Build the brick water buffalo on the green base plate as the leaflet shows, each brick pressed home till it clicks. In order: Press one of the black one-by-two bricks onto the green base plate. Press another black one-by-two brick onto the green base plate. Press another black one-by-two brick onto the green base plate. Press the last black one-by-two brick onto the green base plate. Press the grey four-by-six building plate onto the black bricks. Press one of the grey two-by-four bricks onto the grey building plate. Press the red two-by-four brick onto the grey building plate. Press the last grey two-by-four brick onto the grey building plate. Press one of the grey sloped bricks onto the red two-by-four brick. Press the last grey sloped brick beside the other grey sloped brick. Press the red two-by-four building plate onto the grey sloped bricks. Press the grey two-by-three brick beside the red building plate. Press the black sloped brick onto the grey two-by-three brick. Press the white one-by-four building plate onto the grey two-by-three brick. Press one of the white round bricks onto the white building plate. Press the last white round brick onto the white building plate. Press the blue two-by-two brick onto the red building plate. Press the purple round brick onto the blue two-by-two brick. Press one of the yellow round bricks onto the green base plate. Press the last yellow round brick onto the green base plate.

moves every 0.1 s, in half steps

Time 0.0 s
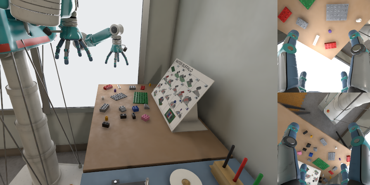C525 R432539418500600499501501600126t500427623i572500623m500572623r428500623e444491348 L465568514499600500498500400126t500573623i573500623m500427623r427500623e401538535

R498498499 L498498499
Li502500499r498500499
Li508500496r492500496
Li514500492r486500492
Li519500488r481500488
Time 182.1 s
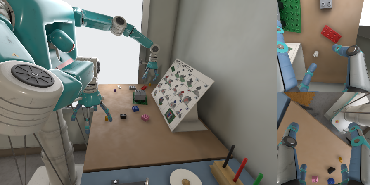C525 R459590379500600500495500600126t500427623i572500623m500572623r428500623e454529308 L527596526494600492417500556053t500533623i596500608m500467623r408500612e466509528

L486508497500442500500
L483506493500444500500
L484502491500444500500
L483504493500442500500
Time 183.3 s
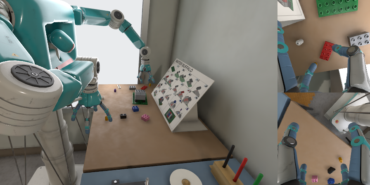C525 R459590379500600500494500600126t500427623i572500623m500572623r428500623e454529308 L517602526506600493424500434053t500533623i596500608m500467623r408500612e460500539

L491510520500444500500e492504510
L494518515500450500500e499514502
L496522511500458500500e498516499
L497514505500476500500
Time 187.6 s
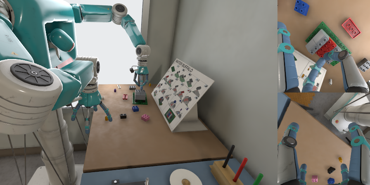C525 R459590379500600500495500600126t500427623i572500623m500572623r428500623e454529308 L508593480500600490400500498000t500509618i592500612m500495617r406500611e468492522

Li506500495
L496492500r498500499
L488474500i503500497
L478458502
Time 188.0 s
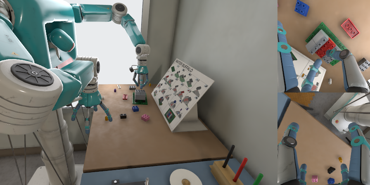C525 R459590379500600500495500600126t500427623i572500623m500572623r428500623e454529308 L508590480500599490400500497018t500516623i596500609m500485623r403500608e468490523

L464456503
L460464505
L473480503
L490492501
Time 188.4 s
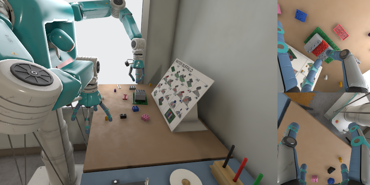C525 R459590379500600500495500600126t500427623i572500623m500572623r428500623e454529308 L501583480501599490400500498019t500516623i596500609m500484623r404500608e465482527

hold
hold
Lt500515500i493500505m500490500
L498498499t500520501i483500512m500489501
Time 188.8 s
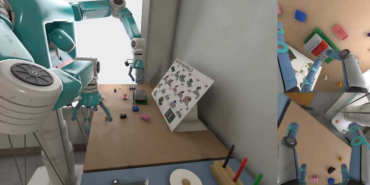C525 R459590379500600500495500600126t500427623i572500623m500572623r428500623e454529308 L501583481500599490400500497023t500519623i595500610m500483623r404500608e465482527

Lt500521501i483500511m500488501
Lt500519500i482500510m500487501
Li481500508m500487500
Lt500507499i481500507m500487500
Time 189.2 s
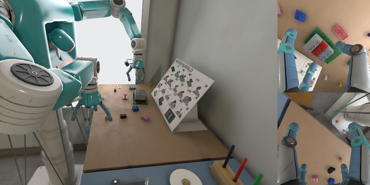C525 R459590379500600500495500600126t500427623i572500623m500572623r428500623e454529308 L501584480500599490400500497064t500544624i573500623m500467624r404500608e465482527

Li480500505m500487499
Li480500504m500490500
Li480500502
Li480500501m500497500
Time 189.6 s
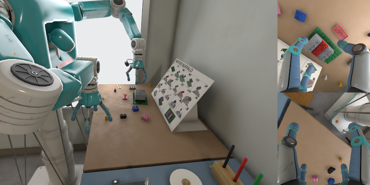C525 R459590379500600500495500600126t500427623i572500623m500572623r428500623e454529308 L501584480500599490400500497078t500546623i550500628m500455624r404500608e465482527

Li480500499
Li480500498
Li481500496
Li481500495
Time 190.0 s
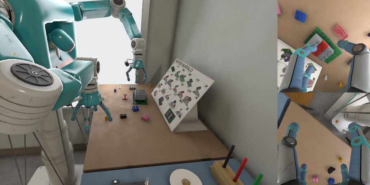C525 R459590379500600500495500600126t500427623i572500623m500572623r428500623e454529308 L501584480500599490400500497079t500546623i527500627m500454624r404500608e465482527

Li482500493
Li482500492
Li483500491
Li484500490
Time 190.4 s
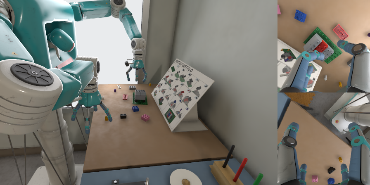C525 R459590379500600500495500600126t500427623i572500623m500572623r428500623e454529308 L501584480500599490400500497079t500546623i505500618m500454624r404500608e465482527

Li485500489
Li486500488
Li487500487r503500502
Li490500488r512500509
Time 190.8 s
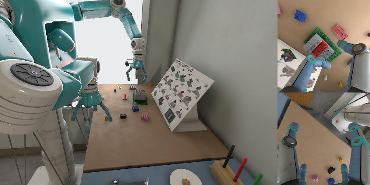C525 R459590379500600500495500600126t500427623i572500623m500572623r428500623e454529308 L501584480500599490400500497079t500547623i488500605m500454624r404500609e465482527

Li494500490r515500510
Li497500492r518500511
Li498500493r519500509
Li499500494r519500508
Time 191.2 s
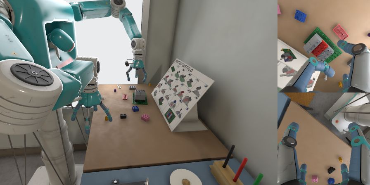C525 R459590379500600500495500600126t500427623i572500623m500572623r428500623e454529308 L501584480500599490400500497079t500547623i482500594m500454624r423500621e465482527

Li500500494r520500506
Li500500494r520500505
Li500500494r520500503
Li500500494r520500502
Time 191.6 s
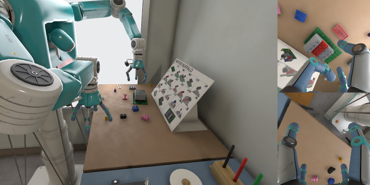C525 R459590379500600500495500600126t500427623i572500623m500572623r428500623e454529308 L501584480500599490400500497080t500547623i482500586m500454624r447500628e465482527

Li501500494r520500500
Li501500495r520500499
Lr520500497
L499494502r519500496
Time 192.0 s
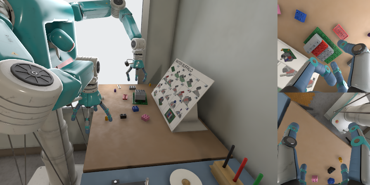C525 R459590379500600500495500600126t500427623i572500623m500572623r428500623e454529308 L501584480500599490400500497080t500547623i483500580m500454624r470500628e465482527

L497474505503504499500r519500494
L494456515507510499500r518500493e490468506
L488458542512522500500r517500492e483462514
L482474570519530499500r516500490
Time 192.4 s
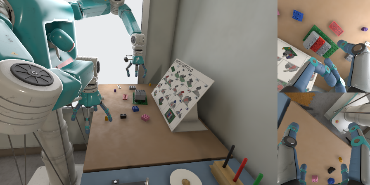C525 R459590379500600500495500600126t500427623i572500623m500572623r428500623e454529308 L500577485500600495400500506079t500547623i483500579m500454624r492500620e463476529

L477494579523536497500r516500489
L476508576524542495500r514500488e483492527
L477516570524542493500r511500489e484510532
L479522566525542491500r508500491e484522537
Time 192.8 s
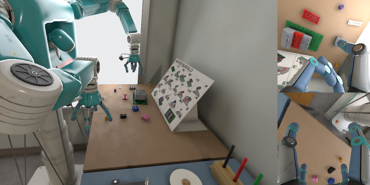C525 R459590379500600500495500600126t500427623i572500623m500572623r428500623e454529308 L496578500503599510405500532079t500546623i483500579m500454624r507500609e459475535

L479528562525542489500r505500492e485526535
L479534555524542486500r504500493e486530533
L477542545522542485500e488538530
L478548531520542484500e492552527
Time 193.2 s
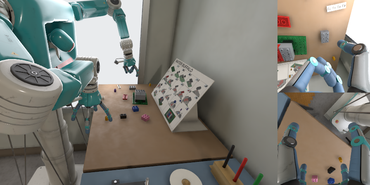C525 R459590379500600500495500600126t500427623i572500623m500572623r428500623e454529308 L492585513518595524420500560079t500546623i483500579m500454624r511500602e455481543

L478552511520542481500e500558516
L476554489517542477500e510564499
L475550468514542478500e516570488
L473538453513542477500e508574493
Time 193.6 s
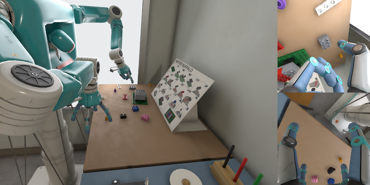C525 R459590379500600500495500600126t500427623i572500623m500572623r428500623e454529308 L487598513542587527446500584079t500546623i483500579m500454624r511500602e457495544

L475528442512542475500e511572485
L472524436509542475500
L472520427507542474500
L471518424506540476500e502578471
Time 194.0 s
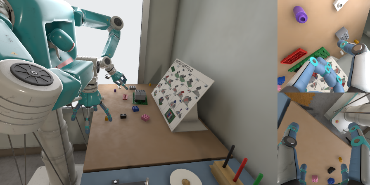C525 R459590379500600500495500600126t500427623i572500623m500572623r428500623e454529308 L481604499564575516475500597079t500546623i483500579m500454624r511500602e459511539

L475516429504534480500e498572474
L479516440503526483500e501558469
L486518455501518487500e503542470
L496518470500512491500
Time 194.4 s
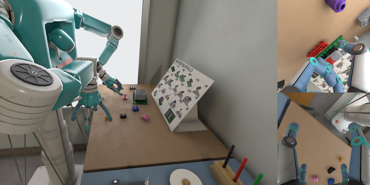C525 R459590379500600500495500600126t500427623i572500623m500572623r428500623e454529308 L477608485575566503496500600079t500546623i483500579m500454624r511500602e460523532

L499512486
L497502496500502500500
hold
hold
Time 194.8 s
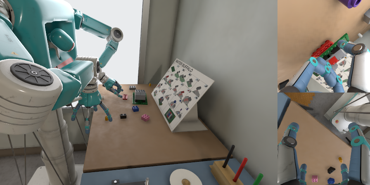C525 R459590379500600500495500600126t500427623i572500623m500572623r428500623e454529308 L477609483576565501499500600079t500546623i483500579m500454624r511500602e460525531

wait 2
L499498502
L499500502
hold
L500498500
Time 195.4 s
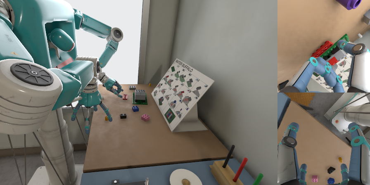C525 R459590379500600500495500600126t500427623i572500623m500572623r428500623e454529308 L477610484576565501499500600079t500546623i483500579m500454624r511500602e459525531

hold
hold
L507508499
L514520499
L513522498
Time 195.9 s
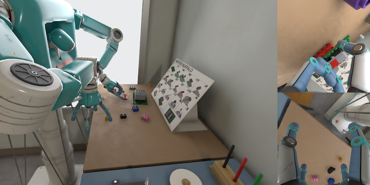C525 R459590379500600500495500600126t500427623i572500623m500572623r428500623e454529308 L479613484576565501499500600079t500546623i483500579m500454624r511500602e459526530

L510518499
L504514500
L503508499
hold
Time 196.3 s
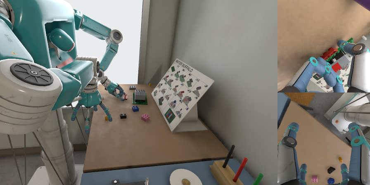C525 R459590379500600500495500600126t500427623i572500623m500572623r428500623e454529308 L481615483576564501499500600079t500546623i483500579m500455623r511500602e459528530

L500500500m500499500
Lm500498499
Lm500497500
Lt500490500m500508500
Lt500487500
Lm500508500
Lt500497500m500501500
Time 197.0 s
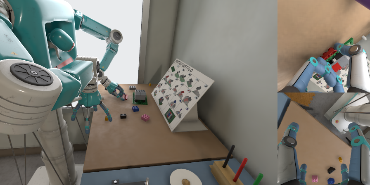C525 R459590379500600500495500600126t500427623i572500623m500572623r428500623e454529308 L481615483577564501499500600064t500536623i483500579m500460623r511500602e459529530

Lt500504501m500495501
Lt500507501m501492501
Lt500508501m500490500
hold
hold
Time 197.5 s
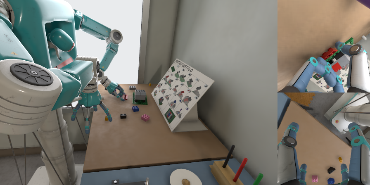C525 R459590379500600500495500600126t500427623i572500623m500572623r428500623e454529308 L481615483577564501499500600076t500541624i483500579m500452623r511500602e459529529

Lm500499500
hold
Lm500501500
Lm500503500
Lm500504500
Lm500505500
Lm500504501
Lm500502501
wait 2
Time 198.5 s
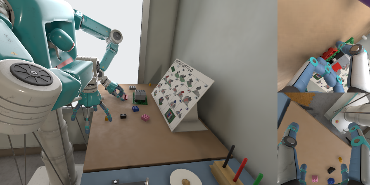C525 R459590379500600500495500600126t500427623i572500623m500572623r428500623e454529308 L481615483577564501499500600075t500542624i483500579m500454624r511500602e459529529

L498500503500500500500
hold
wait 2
L499496502
L499486502
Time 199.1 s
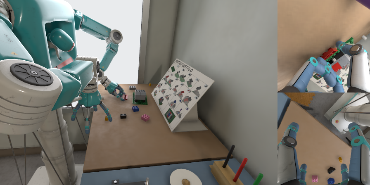C525 R459590379500600500495500600126t500427623i572500623m500572623r428500623e454529308 L481615483577564501499500600076t500543624i483500579m500454624r511500602e459528530

L500470500e508478502
L498456499m500501500e511468504
L497448501
L499446502
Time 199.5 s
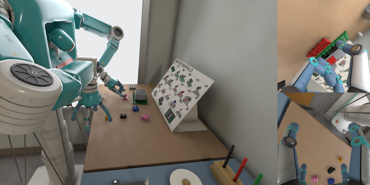C525 R459590379500600500495500600126t500427623i572500623m500572623r428500623e454529308 L481609483576564501499500600076t500544624i483500579m500455624r511500602e461522531

L500454500
L500468500
L498482499
hold
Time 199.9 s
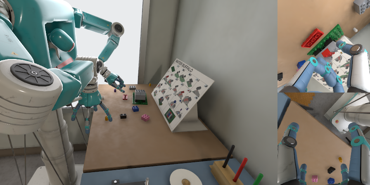C525 R459590379500600500495500600126t500427623i572500623m500572623r428500623e454529308 L481600483576565501499500600076t500544624i483500579m500455624r511500602e461518533

hold
hold
Lt500499499m500502499
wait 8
L500524500
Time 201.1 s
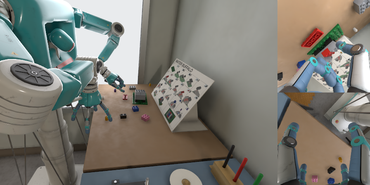C525 R459590379500600500495500600126t500427623i572500623m500572623r428500623e454529308 L481601483577564501499500600072t500543623i483500579m500457623r511500602e461518533

L502548501e497534485
L500554500e495538484
L500548500e493536487
L498536499e493528492
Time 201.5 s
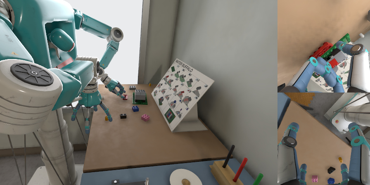C525 R459590379500600500495500600126t500427623i572500623m500572623r428500623e454529308 L481612484577564501499500600072t500543623i483500579m500457623r511500602e460525530

L497522501e497518494
L498512499
L498506499
hold
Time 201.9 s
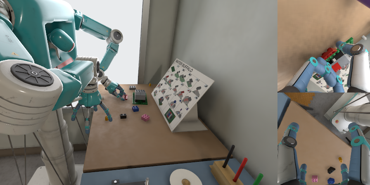C525 R459590379500600500494500600126t500427623i572500623m500572623r428500623e454529308 L481615483577564501499500600072t500543623i483500579m500457623r511500602e459528529

hold
L500498500
hold
Lt500494500m500501500
Lm500514500
Lt500494500
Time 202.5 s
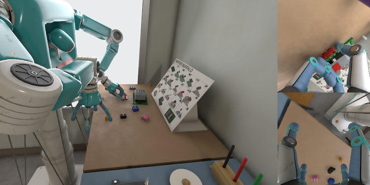C525 R459590379500600500495500600126t500427623i572500623m500572623r428500623e454529308 L481615483577564501499500600062t500538623i483500579m500463623r511500602e459528529

Lt500493500
Lt500493499m500507499
Lt500491498
Lt500490497
Lt500489497
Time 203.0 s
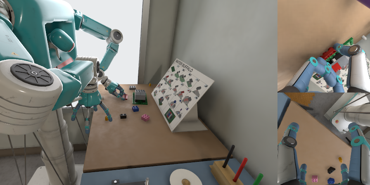C525 R459590379500600500495500600126t500427623i572500623m500572623r428500623e454529308 L481615484577564501499500600059t500536623i483500579m500463624r511500602e459528529

Lt500489496
hold
Lt500491497
hold
hold
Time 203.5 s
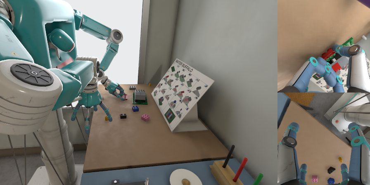C525 R459590379500600500495500600126t500427623i572500623m500572623r428500623e454529308 L481615484577564501499500600059t500534622i483500579m500461624r511500602e459528529

L498494499
L498488499
L500472500
L500458500
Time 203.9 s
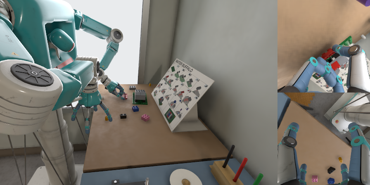C525 R459590379500600500495500600126t500427623i572500623m500572623r428500623e454529308 L481614483576565501499500600059t500533622i483500579m500461624r511500602e460526530

L500448500
L499444502e509460509
L499452502
L497466501
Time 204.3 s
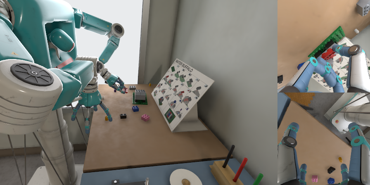C525 R459590379500600500495500600126t500427623i572500623m500572623r428500623e454529308 L481602484576565501499500600059t500533622i483500579m500461624r511500602e461518532

L498480499
hold
hold
hold
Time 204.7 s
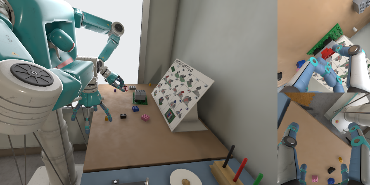C525 R459590379500600500495500600126t500427623i572500623m500572623r428500623e454529308 L481600484576564501499500600059t500533622i483500579m500461624r511500602e461517533

L500498500532528500500e505496491
L500498500566556500500e505496491
L500498500580566501500e503498495
L497498501580566501500e504498493
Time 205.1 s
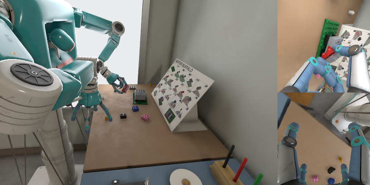C525 R459590379500600500495500600126t500427623i572500623m500572623r428500623e454529308 L481600484577564501536456582059t500533622i483500579m500461624r511500602e462516532

L498498499580566501500e503498499
L498498499580568501500e500500500
L497498501580568501500e499500502
L500496500580566501500e502498497
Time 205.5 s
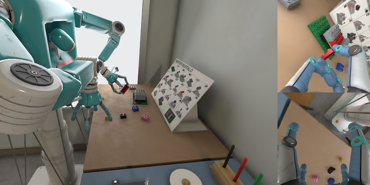C525 R459590379500600500495500600126t500427623i572500623m500572623r428500623e454529308 L481600484576564501563425518059t500533622i483500579m500461624r511500602e462516531

L498496499580566501500e501500498
L498498499580568501500e501500498
L497498501580568501500e499502502
L500498500580568501500e500500500
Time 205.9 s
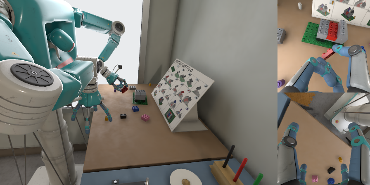C525 R459590379500600500494500600126t500427623i572500623m500572623r428500623e454529308 L481600484576565501553437443059t500533622i483500579m500461624r511500602e463516531

L500498500580566501500e503498495
L500496500580566501500e502498497
L497496501580568501500e499500502
L497498501575564501500e501500498
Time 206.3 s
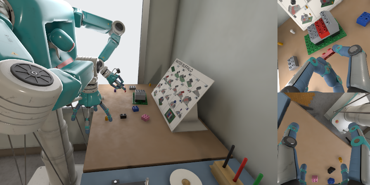C525 R459590379500600500495500600126t500427623i572500623m500572623r428500623e454529308 L481600484576565501513486402059t500533622i483500579m500461624r511500602e463515531

L498498499546540500500
L500498500516514500500
hold
hold
